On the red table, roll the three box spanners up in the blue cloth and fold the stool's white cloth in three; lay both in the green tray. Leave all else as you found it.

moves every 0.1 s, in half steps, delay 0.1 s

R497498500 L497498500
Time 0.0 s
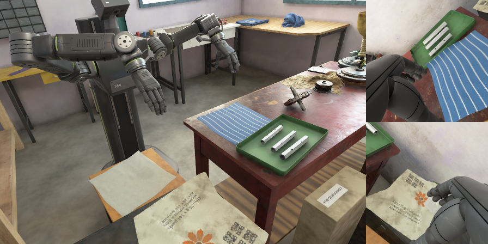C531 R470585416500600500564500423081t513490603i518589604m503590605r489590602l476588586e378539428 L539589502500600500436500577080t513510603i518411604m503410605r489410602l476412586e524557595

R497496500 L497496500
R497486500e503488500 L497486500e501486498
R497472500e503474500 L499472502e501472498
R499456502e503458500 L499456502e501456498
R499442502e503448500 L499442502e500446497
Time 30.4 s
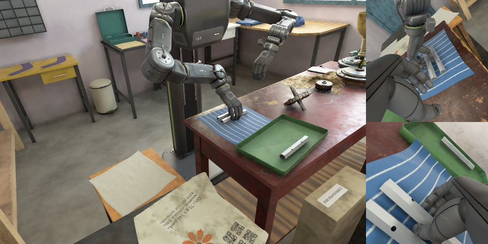C531 R546635474504600503563499422022t513523605i518559605m503557605r489556602l477555592e471564450 L580604509500600500575500566025t512480605i518442605m503441605r490441602l477439592e632557588

Ri500499500
Ri500499500
hold
hold
R499478502
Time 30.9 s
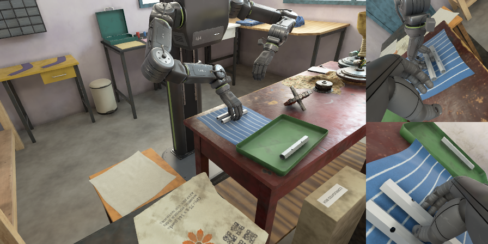C531 R546634474504600503563499422025t513521604i518559605m503558605r489558602l476557592e471564450 L580604509500600500575500566025t512480605i518442605m503441605r490441602l477439592e632557588

R498454499t500497500i500501500m500502500r500503500l500502500
R507432488t500494500i500504500m500504500r500505500l500509500
R517424473t500495500r500505500
R536438444500498500500e506450484
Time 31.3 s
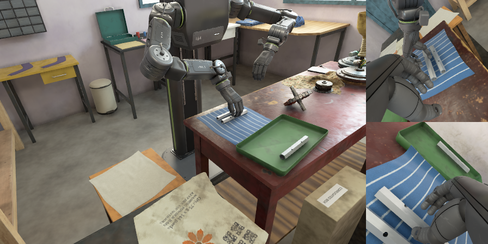C531 R547626473504600503563499422032t513517605i518562605m503562605r489562602l476563592e470560449 L580604509500600500575500566025t512480605i518442605m503441605r490441602l477439592e632557588

R554460417e513454485
R567480397500496500500e523462488
R575488388500496500500e529470490
R575492385500496500500e539474494
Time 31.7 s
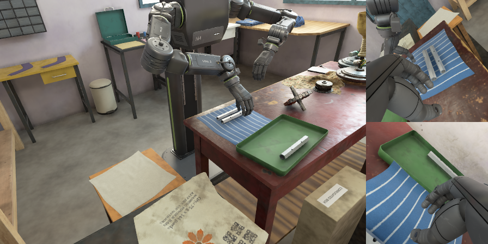C531 R556622459504600503564500423034t513516605i518563605m503562605r489563602l476565592e473554447 L580604509500600500575500566025t512480605i518442605m503441605r490441602l477439592e632557588

R576492384498496499500e545478496
R576492384500496497500e551482498
R576492384e558488502
R577494382498496499500e566490505
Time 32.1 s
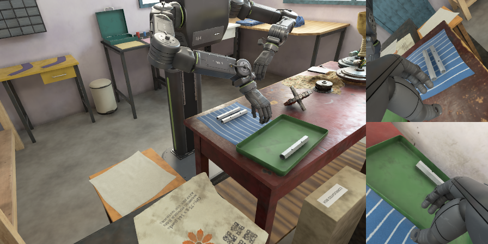C531 R570621438504600504566501425034t513516605i518563605m503562605r489563602l476565592e480550446 L580604509500600500575500566025t512480605i518442605m503441605r490441602l477439592e632557588

R576494384e575494510
R571498393498496499500e579500514
R565502403e577508520
R553514421e575516523
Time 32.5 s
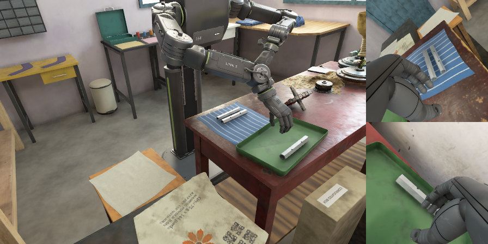C531 R580621423503600504568501426034t513516605i518563605m503562605r489563602l476565592e492550448 L580604509500600500575500566025t512480605i518442605m503441605r490441602l477439592e632557588

R543526439
R533534454
R525534466
R515526479
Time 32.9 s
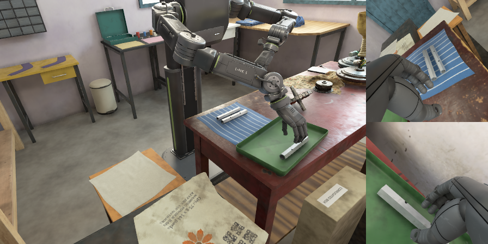C531 R587626414504600504568500426034t513516605i518563605m503562605r489563602l476565592e501553452 L580604509500600500575500566025t512480605i518442605m503441605r490441602l477439592e632557589

hold
hold
hold
hold
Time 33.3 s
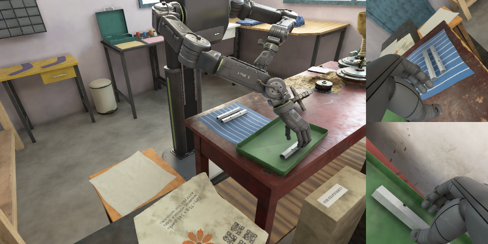C531 R587627413504600504568500426034t513516605i518563605m503562605r489563602l476565592e504555453 L580604509500600500575500566025t512480605i518442605m503441605r490441602l477439592e632557589

R499500502
hold
hold
R496510505
R494520508
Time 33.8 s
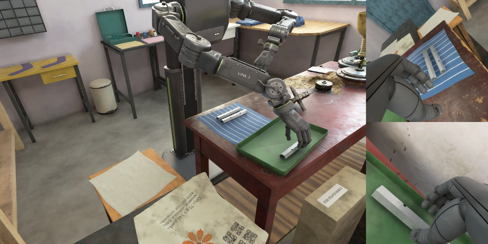C531 R587627413504600504568500426034t513516605i518563605m503562605r489563602l476565592e504555454 L580604509500600500575500566025t512480605i518442605m503441605r490441602l477439592e632557589

R492528509
R494528508
R494526508
R495522506
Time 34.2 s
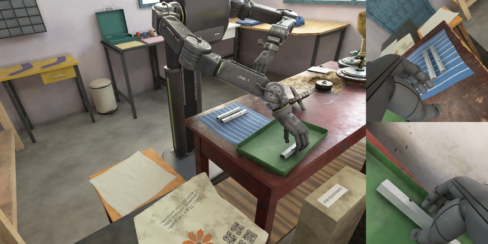C531 R587632414504600504568500426034t513516605i518563605m503562605r489563602l476565592e504558455 L580604509500600500575500566025t512480605i518442605m503441605r490441602l477439592e632557589

R495514503
Rm501500500
hold
Rt500504500i500497500m500497500r500497500l500498500
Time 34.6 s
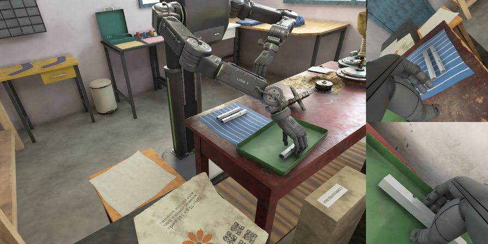C531 R586634414504600504568500426035t513516605i518563605m503563605r489563602l476565592e504559455 L580604509500600500575500566025t512480605i518442605m503441605r490441602l477439592e632557589

Rt500505500i500495500m500495500r500495500l500496500
Rt500505500i500495500m500495500r500495500l501495500
Rt500505500i500501500m500495500r500495500l501495500
R497498503t500504500i500502500m500495500r500495500l500495500
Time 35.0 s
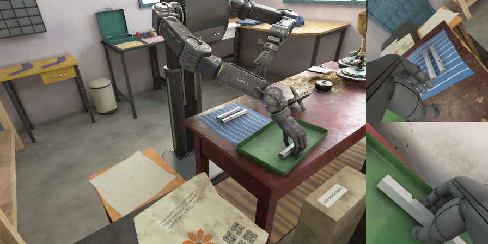C531 R586634414504600504568500426025t513521605i518559605m503558605r489558602l477561592e504559455 L580604509500600500575500566025t512480605i518442605m503441605r490441602l477439592e632557589

Rt500504500m500495500r500495500l500495500
Rt500504500m500495500r500495500l500495500
Rt500502499i500498499m500499499r500497500
Rt500507498i500495499m500499499r500499500
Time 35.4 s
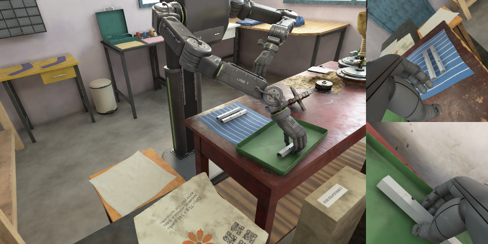C531 R586634414504600503568500426022t513523605i518561605m503554606r489554603l477555592e504559455 L580604509500600500575500566025t512480605i518442605m503441605r490441602l477439592e632557589

Rt500510497i500494499m500499499r500498499
R499496502m500498499
R499482502m500497499l500499500
R499468502i500496499
